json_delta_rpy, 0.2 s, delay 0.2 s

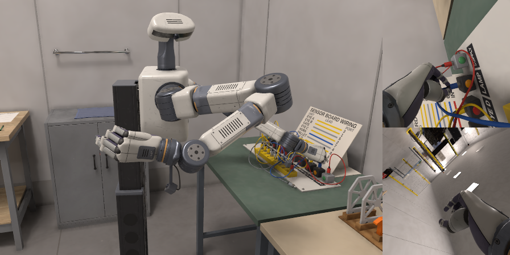R -101 -526 452, -76 60 25, -60 -79 8, 12, tips 15 28 125, 15 66 125, 6 44 74, -10 40 66, -22 39 59. L 791 143 87, 56 60 -57, -73 68 0, 0, tips 14 -38 124, 17 -56 125, 6 -44 69, -10 -41 62, -21 -40 56. Base. Camera 58 -1311 710, 6 96 -29, 100 -7 0

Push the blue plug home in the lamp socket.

{"left": {"position": {"x": -0.3, "y": -0.4, "z": 1.7}, "middle": {"middle_x": 0.1, "middle_y": -0.1, "middle_z": 1.4}, "ring": {"ring_x": 0.1, "ring_y": -0.9, "ring_z": 1.6}, "little": {"little_x": -0.4, "little_y": 0.0, "little_z": 1.2}}}
